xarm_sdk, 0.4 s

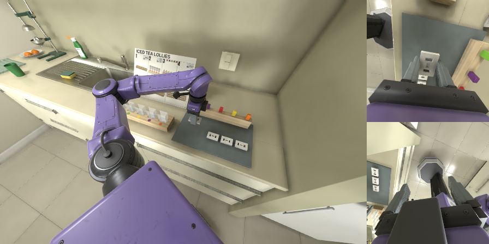R 327 -233 319, 0 0 -100, -57 -82 0, 94. L 418 304 116, 0 0 -100, 91 41 0, 38. Head 46 50. Camera 103 56 562, 44 47 -77, 72 -69 0
right.set_servo_cartesian([327.5, -232.7, 319.3, -179.8, 0.1, -34.9])
right.set_gripper_position(850)
left.set_servo_cartesian([417.8, 303.6, 115.9, -179.9, 0.2, 114.4])
left.set_gripper_position(340)
head.move(46.4, 50.0)

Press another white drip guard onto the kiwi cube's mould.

right.set_servo_cartesian([327.4, -232.5, 319.4, -179.8, 0.1, -34.9])
left.set_servo_cartesian([387.2, 368.2, 130.4, -180.0, 0.3, 114.4])
left.set_gripper_position(259)
